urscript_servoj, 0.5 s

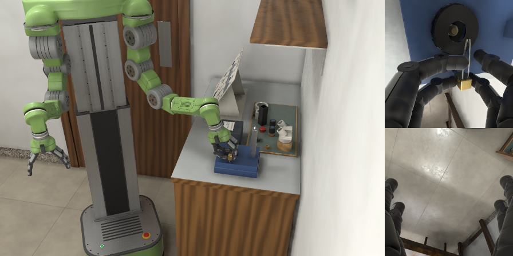R joints 14 -39 69 86 110 159 6, 372 -269 123, 0 0 -100, 0 100 0, 126, tips 18 -74 147, 18 74 147, -18 74 147, -18 -74 147. L joints 28 -9 51 66 129 115 -10, 470 469 81, 10 30 -95, 50 81 30, 10, tips 19 39 147, 18 13 126, -18 5 138, -18 31 148. Torso joints 842. Base. Camera 1807 -93 1155, -80 24 -54, 30 95 -1
servoj([0.2406, -0.6722, 1.2018, 1.5089, 1.9209, 2.7809, 0.1093]) # right
rq_move(0) # right
set_thumb([0.018, -0.074, 0.147]) # right
set_index([0.018, 0.074, 0.147]) # right
set_middle([-0.018, 0.074, 0.147]) # right
set_ring([-0.018, -0.074, 0.147]) # right
servoj([0.4971, -0.1614, 0.8924, 1.1495, 2.2587, 2.0137, -0.1809]) # left
rq_move(235) # left
set_thumb([0.019, 0.039, 0.147]) # left
set_index([0.018, 0.013, 0.126]) # left
set_middle([-0.018, 0.005, 0.138]) # left
set_ring([-0.018, 0.031, 0.148]) # left
set_torso([0.842])
set_base([0.000, 0.000, 0.0000])

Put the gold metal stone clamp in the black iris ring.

servoj([0.2411, -0.6735, 1.2034, 1.5087, 1.9205, 2.7815, 0.1082]) # right
servoj([0.4965, -0.1620, 0.8873, 1.1515, 2.2610, 2.0068, -0.1758]) # left
rq_move(232) # left
set_index([0.018, 0.013, 0.127]) # left
set_middle([-0.018, 0.010, 0.136]) # left
set_ring([-0.018, 0.022, 0.147]) # left
set_base([0.000, 0.000, 0.0001])
